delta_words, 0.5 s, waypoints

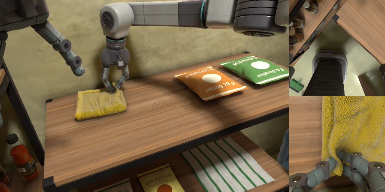R -135 356 675, -18 98 7, -92 -14 -36, 2, tips 0 -9 147, 12 10 148, -12 10 148. L -165 142 280, 0 100 0, 52 0 85, 126, tips 0 75 145, 12 -74 147, -12 -74 147. Camera 1244, -5 51 86, 100 9 0

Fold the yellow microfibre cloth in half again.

R left 2 up 1 away 13 ccw 2 close 2t500516492i500485494m500484494 L right 0 tipaway 0
